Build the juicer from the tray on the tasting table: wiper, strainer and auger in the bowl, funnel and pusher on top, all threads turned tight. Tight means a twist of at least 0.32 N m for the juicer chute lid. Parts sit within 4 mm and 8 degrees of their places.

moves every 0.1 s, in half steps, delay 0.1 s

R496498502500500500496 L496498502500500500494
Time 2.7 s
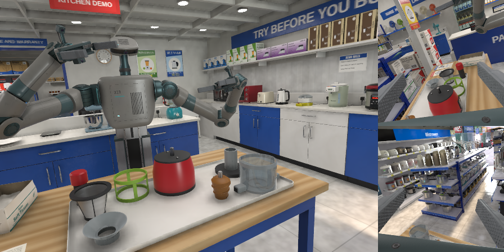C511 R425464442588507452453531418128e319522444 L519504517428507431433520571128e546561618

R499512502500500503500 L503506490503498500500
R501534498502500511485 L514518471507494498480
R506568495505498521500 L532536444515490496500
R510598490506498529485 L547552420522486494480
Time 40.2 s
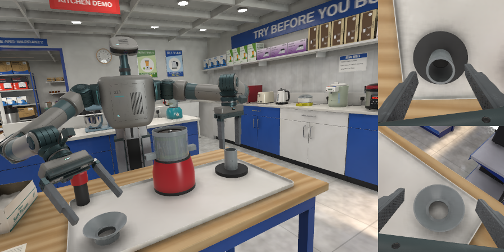C511 R435575377568564465454500411128e322549452 L537569473500600500419500441084e563518552

L499556502
L499542502
L499526502
L499512502
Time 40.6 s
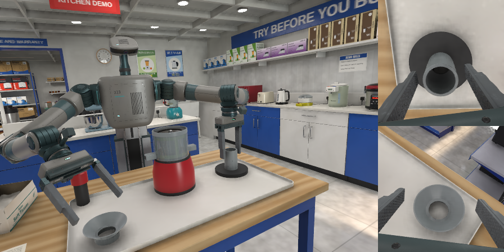C511 R435575377568564465454500411128e322549452 L537580473500600500420500441084e562522553

hold
hold
hold
L498498503500500500460
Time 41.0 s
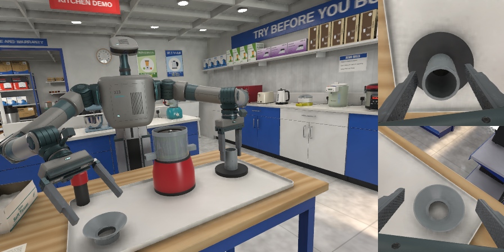C511 R435575377568564465454500411128e322549452 L537581473500600500420500441084e562523554

L499498502500500500460
L497496500500500500460
L497496500500500500490
L497496500500500500490
L499494502500500500490
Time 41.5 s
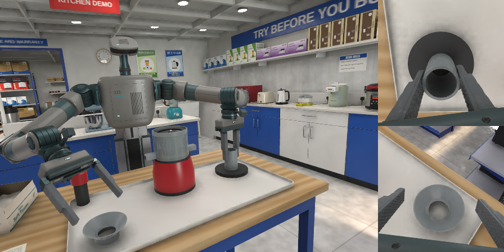C511 R435575377568564465454500411128e322549452 L537581473500600500420500441055e562523554

L499480502498498499500
L498456503498494499500
L498426503500486500500
L497396500500478500500
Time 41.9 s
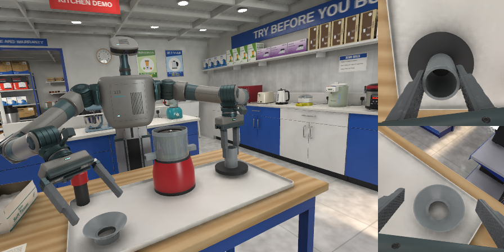C511 R435575377568564465454500411128e322549452 L537578473500600500421500439055e563522554

L496376499500470500500e499440474
L493368500500466500500e501412478
Re506502499 L488366499500466500500e500394480
L482368497500466500500e494388481
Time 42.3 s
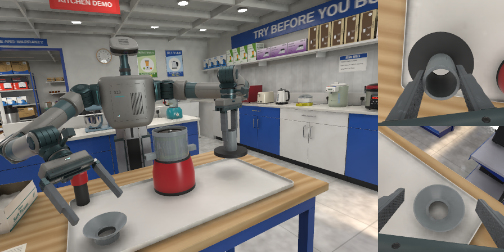C511 R435576377568564465454500411128e322549452 L536557473500600500433500426055e563512551

L470370493500466500500e486390472
L458374489500464500500e480392470
L445380484500464500500e470388463
L431388479500466500500e463388460
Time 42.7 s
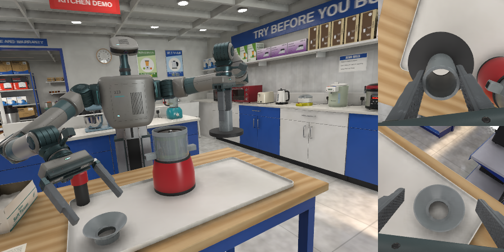C511 R435575377568564465454500411128e322549452 L532536471500600500450500414055e562493548

L416400475500466500500e456398452
L406412473500466500500e450416443
L394428469500466500500
L386444466500466500500
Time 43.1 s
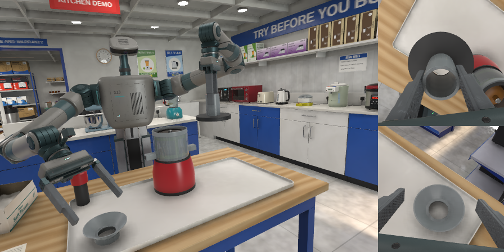C511 R435575377568564465454500411128e322549452 L520521467500600500466500406055e555475541

L380460464500466500500
L379470462500464500500
L376480463500464500500
L374492462499464502500
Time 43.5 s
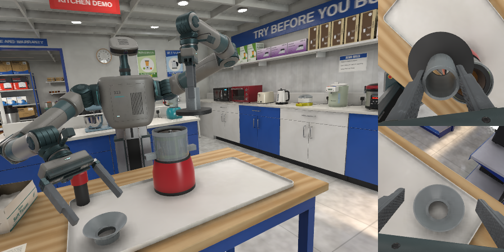C511 R435575377568564465454500411128e322549451 L500513460500600501487501401055e545466529

L385512464499468502500
L401536469499472502500
L430548480500480500500
L460548490
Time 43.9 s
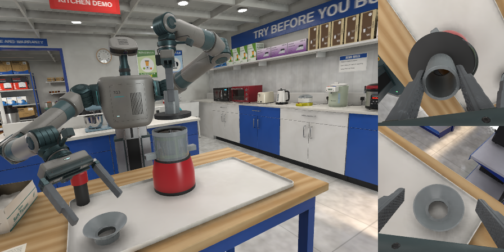C511 R434575377568564465454500411128e322549452 L480514453500600500507500400055e534463517

L484534498
hold
hold
hold
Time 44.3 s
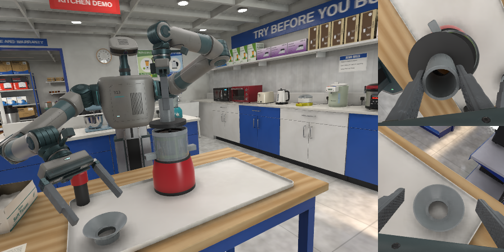C511 R435575377568564465454500411128e322549452 L474521452500600501512501401055e532465513

L500498503
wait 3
L502498504
hold
L502498504
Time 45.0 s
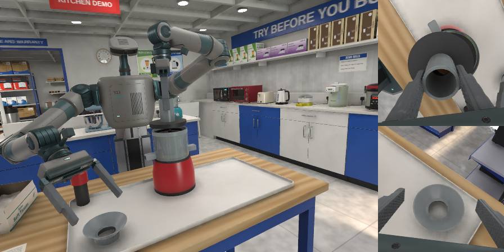C511 R435575377568564465454500411128e322549452 L475521452500600501512501401055e532466513

hold
hold
L503502492496500499500e498498499
L504504481491500498500
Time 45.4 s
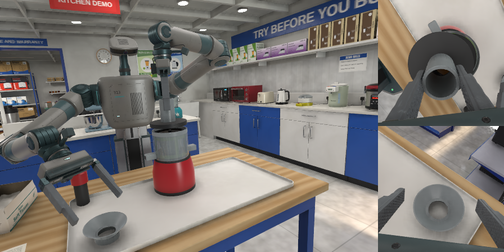C511 R435575377568564465454500411128e322549452 L475522452500600501512500401055e532466514

L506508475488500499500
L505508479490500497500
L504508485
L503504490
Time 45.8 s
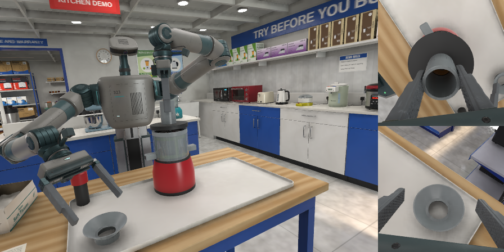C511 R435575377568564465454500411128e322549452 L476523448501600495512495401055e532466514

L501502496
L501502498
L501502498502500501500
L501502498506500502500
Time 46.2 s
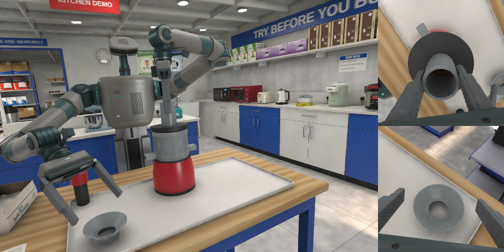C511 R435575377568564465454500411128e322549452 L476524446502600494512494401055e532466513

L501502498509500502500
L501502498509500502500
L500502500
L500502503
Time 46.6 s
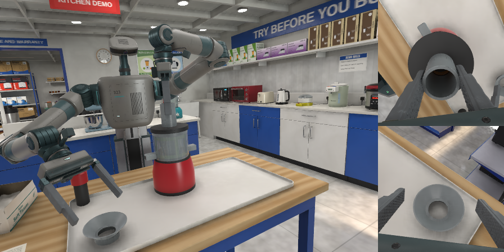C511 R435575377568564465454500411128e322549452 L476525446500600499512499401055e531467511

hold
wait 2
L500500503500518500500
L500500503500542500500
L500502503500574500500
